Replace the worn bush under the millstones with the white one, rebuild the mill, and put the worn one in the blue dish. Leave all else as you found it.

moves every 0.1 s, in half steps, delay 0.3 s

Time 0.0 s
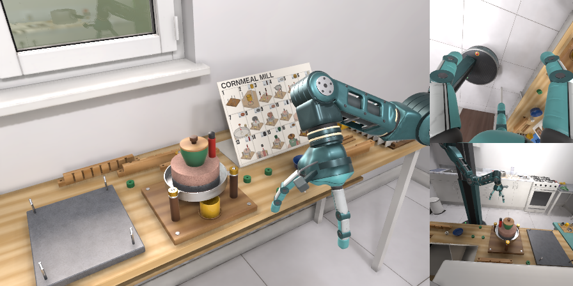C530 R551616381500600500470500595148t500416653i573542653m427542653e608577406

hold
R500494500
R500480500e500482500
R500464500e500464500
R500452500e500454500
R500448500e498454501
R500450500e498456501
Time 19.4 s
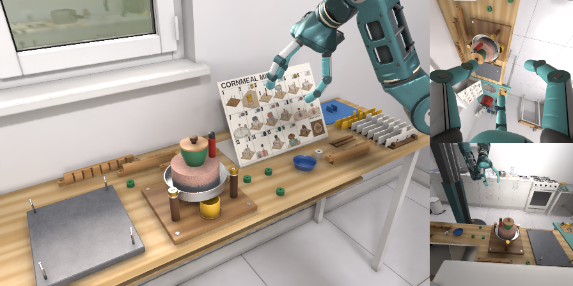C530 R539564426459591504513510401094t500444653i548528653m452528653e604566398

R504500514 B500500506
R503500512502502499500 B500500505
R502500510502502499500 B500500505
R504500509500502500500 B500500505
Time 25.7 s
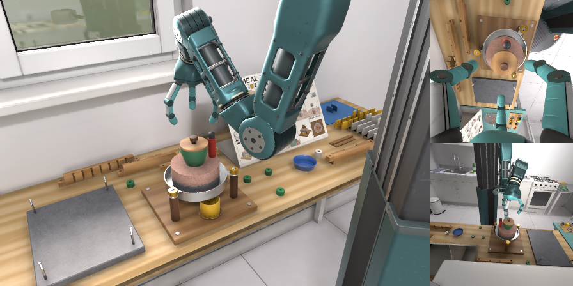C530 R485594447498600501512501401094t500444653i548528653m452528653e526578395

hold
hold
R500526500
R497552499
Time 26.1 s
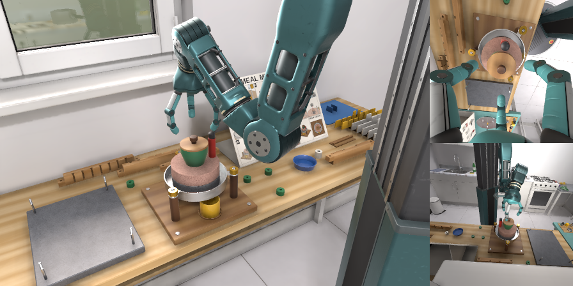C530 R485597447500600500515500401094t500444653i548528653m452528653e527579394

R499568498
R499570498500500500500
R500556500
R500538500
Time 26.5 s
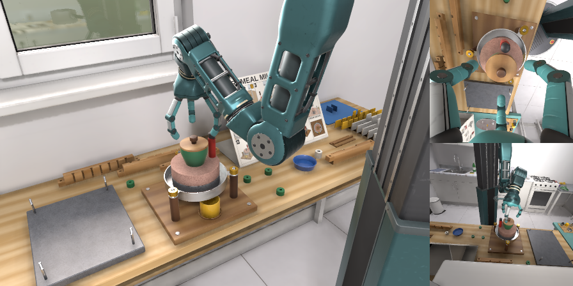C530 R485602447500600500515500401094t500444653i548528653m452528653e530579392

R500518500
hold
R500500500
hold
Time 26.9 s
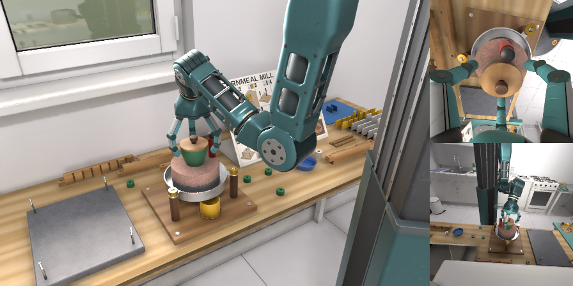C530 R485614446500600500515500401094t500444653i548528653m452528653e534580388

Rt500502500i498499500m502499500
Rt500505500i496498500m504498500
hold
Rt500505500i496498500m504498500
Rt500505500i496498500m504498500
Rt500505500i496498500m504498500
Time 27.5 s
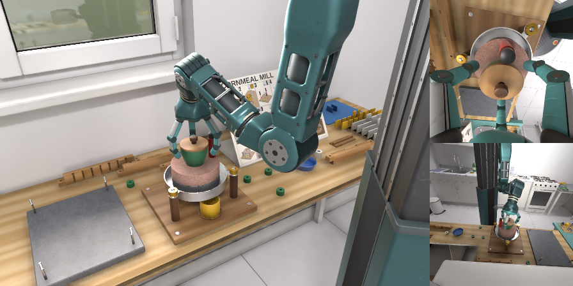C530 R485615446500600500515500401089t500447653i546526653m454526653e534580388

Rt500505500i496497500m504497500
Rt500505500i495497500m504497500
Rt500505500m504497500
Rt500502500i495497500m500500499
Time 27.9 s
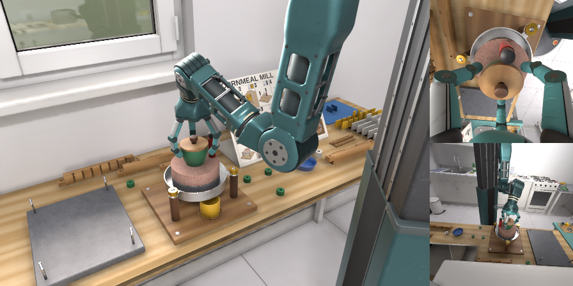C530 R485615446500600500515500401077t500454653i541524653m459524653e534580388

Ri499499499m501499499
Rt500508498i491495498m510494498
Rt500514496i483490495m519489496
Rt500519495i478487493m523486494
R500496500
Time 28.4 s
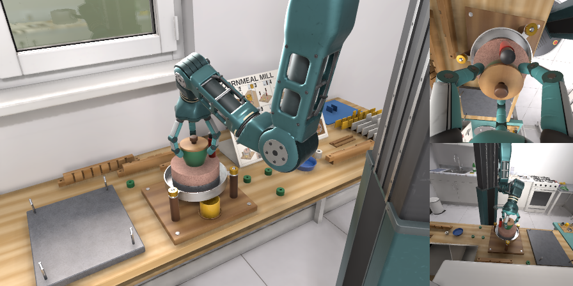C530 R485615446500600500515500401072t500457653i538522653m460523652e534580388

R500476500
R500454500
R500440500
R500434500
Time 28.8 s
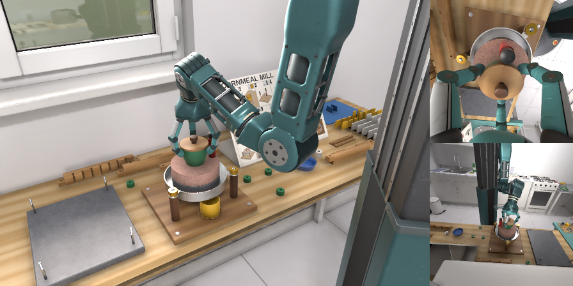C530 R485613446500600500515500401069t500458652i537521652m461522652e534580388

R498428501500504500500
R503424503500510500500
R529428507497518499500
R558438515497526499500
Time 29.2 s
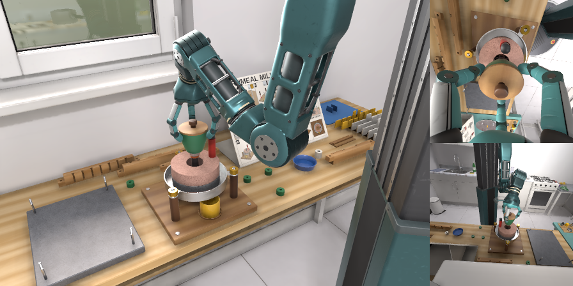C530 R485601446500600501515501401069t500458652i537521652m461522652e530579391

R583464522499526498500
R602490527500526500500
R609512528500526500500
R605526528499526498500
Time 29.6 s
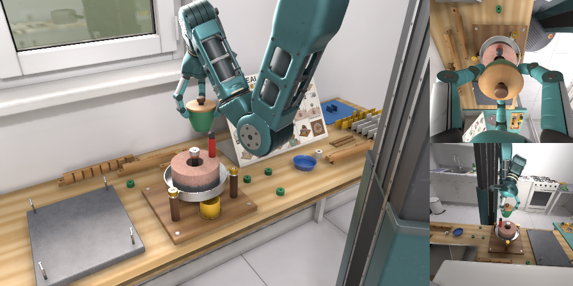C530 R493587449500600500500500400069t500458652i537521652m461522652e524577398

R597544525499524498500
R590560523501524497500
R583572522501526497500
R578578520502526499500
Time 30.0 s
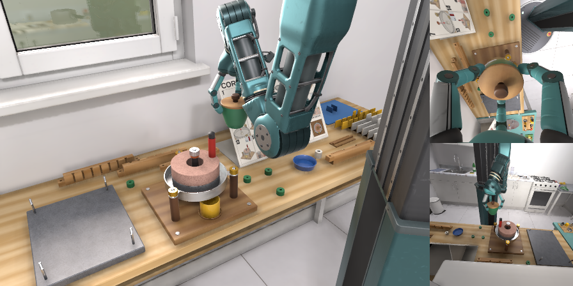C530 R518592456499600499479499402069t500458652i537521652m461522652e534579395

R575582519502524499500
R576582521501524497500
R574582521501524497500
R573582519502524499500
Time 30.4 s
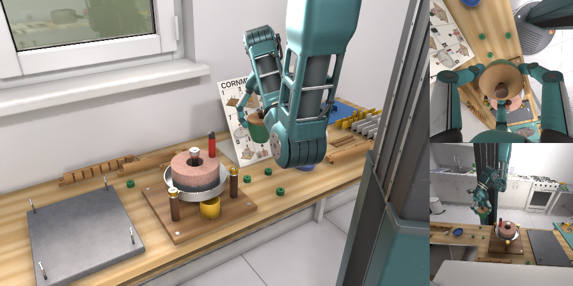C530 R533606460499600499463499407069t500458652i537521652m461522652e539580389

R575582519502524499500
R572582518502524499500
R558584515502522499500
R540584512501520497500
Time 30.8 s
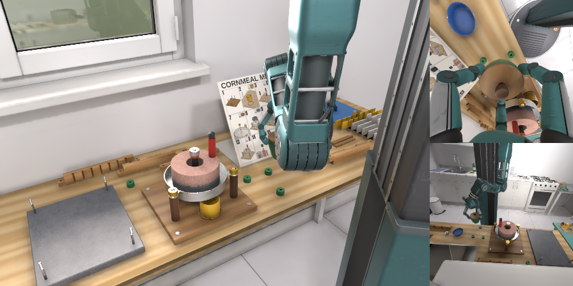C530 R552625465499600499445499417069t500458652i537521652m461522652e540580386

R520572507501512497500
R505558502
R500540500502502499500
R497526499
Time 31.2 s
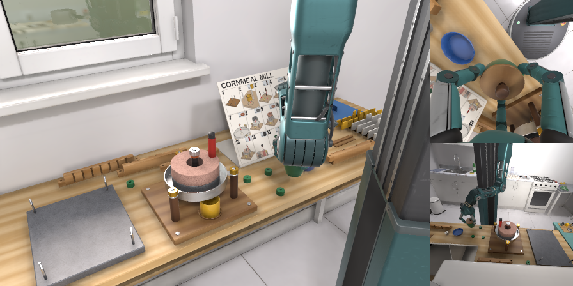C530 R561641468500600499434499425069t500458652i537521652m461522652e541580389

hold
R500504500
hold
hold
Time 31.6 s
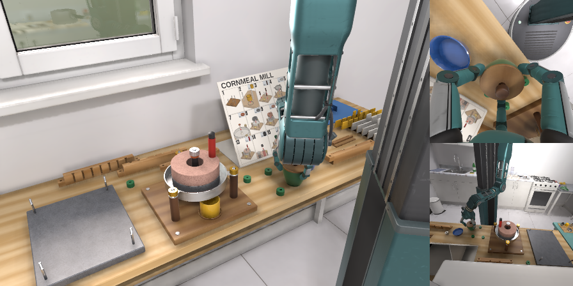C530 R561649468500600500433500426069t500458652i537521652m461522652e541580390

Rt500513497i483492496m517490496
R500500500500502500500t500504499i494497499m506496499
R500500500500500500500t500499500i501500500m499500500
Rt500499500i501501500
R500498500t500498500i501501500m499501500
R500498500500502500500t500498500i502501500m498501500
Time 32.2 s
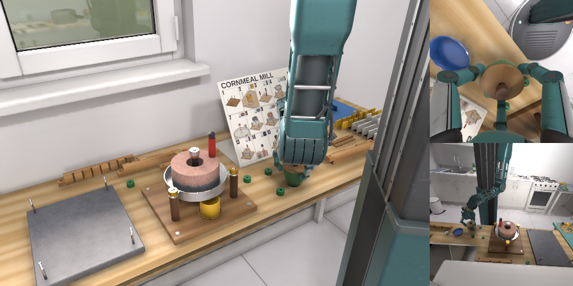C530 R561649468500600500433500426070t500458652i537521652m461523652e541580390

R500500500500500500500t500494500i505503500m495503500
R500498500t500492500i508504500m493504500
R499484498t500493500m495503500
R499470498m498501500
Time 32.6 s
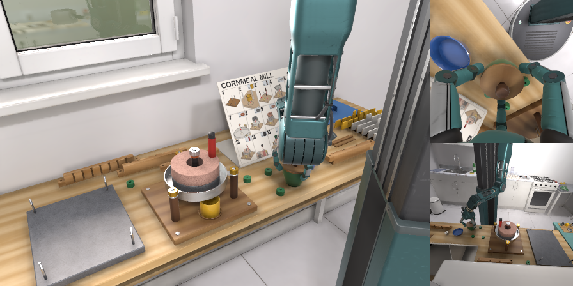C530 R561648468500600500433500426075t500455652i539522652m459524652e541580390

R500466500
R500468500
R500480500
hold
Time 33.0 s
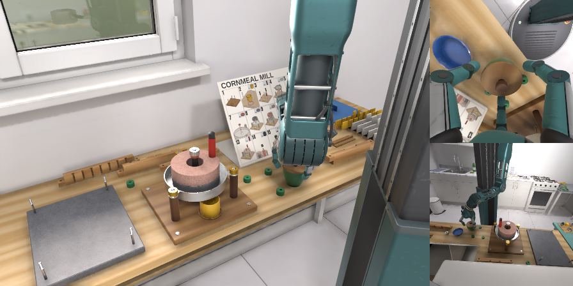C530 R561644468500600500433500426090t500447652i546527652m453527652e541580389

hold
R500476500t500503500i498499500m503499500
R496450500500498500500t500509500i493496500m507496500
R475432493500492500500t500512500i490494500m511494500
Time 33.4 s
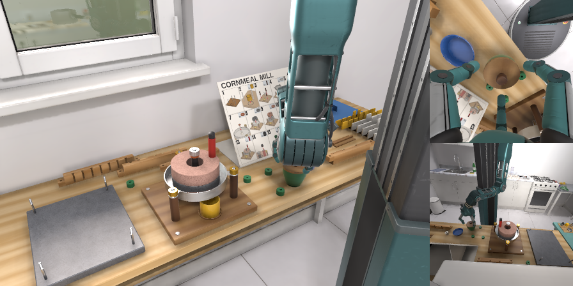C530 R561641468500600500433500426090t500447652i546527652m453527652e541580389

R451426486500488500500t500512500i490494500m510494500
R431430481500488500500t500512500i490494500m510494500
R422436478498488501500t500512500i490494500m510494500
R417438478498488501500t500512500i490494500m510494500
